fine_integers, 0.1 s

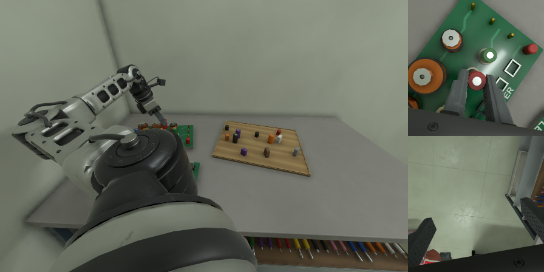R 353 -196 374, 0 0 -100, 0 100 0, 110. L 87 700 92, 40 7 -91, 16 -99 0, 21. Base. Head 72 33. Camera 68 85 407, 26 79 -55, 95 -31 0
35258,-19614,37426,-7,31414,11,11000,8690,70006,9204,-30298,-2378,-6431,2060,0,0,0,12556,5824

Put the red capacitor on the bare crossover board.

35261,-19615,37418,-7,31415,9,11000,8750,69996,9022,-30291,-2391,-6426,0,-4,-2,0,12548,5825
